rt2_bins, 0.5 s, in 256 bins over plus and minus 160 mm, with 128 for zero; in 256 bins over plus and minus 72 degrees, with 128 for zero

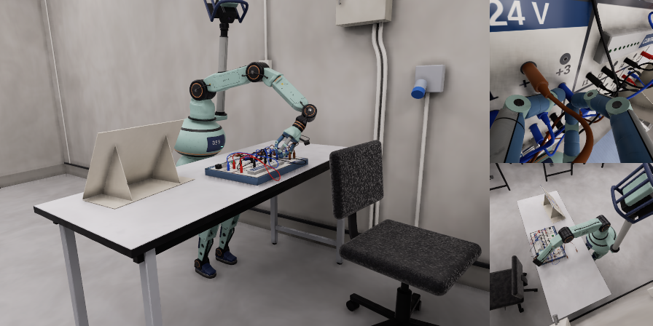R 535 -66 820, -31 -62 -72, -33 -64 69, 7, tips 0 -18 147, 7 5 143, -7 5 143. Base. Camera 1470 -1468 1174, -62 75 -23, 78 63 -3

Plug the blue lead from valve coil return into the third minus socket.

0 128 128 136 128 128 128 214 128 128 128 152 140 143 104 140 142 128 128 128
